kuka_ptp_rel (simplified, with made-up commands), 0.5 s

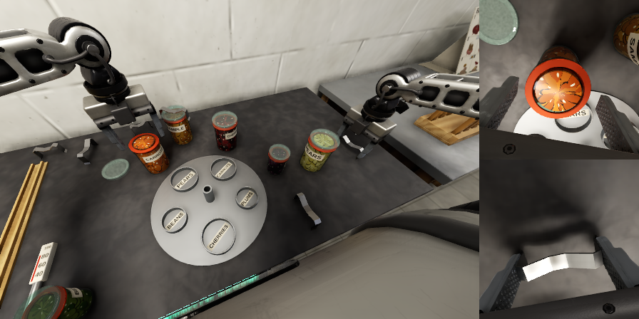R joints 96 92 -111 100 -93 75 90, 338 -501 23, 1 0 -100, -99 -15 -1, 81. L joints 95 27 -93 86 -86 90 70, 490 107 122, 0 1 -100, 20 -98 -1, 88. Torso joints 406. Base. Head -20 52. Camera 111 -26 422, 58 -21 -78, -34 -94 0

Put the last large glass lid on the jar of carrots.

R: GRIP(71.1)
L: PTP_REL {A1 1.56, A2 -0.10, A3 -0.87, A4 -0.14, A5 1.40, A6 -0.03, A7 -0.13}
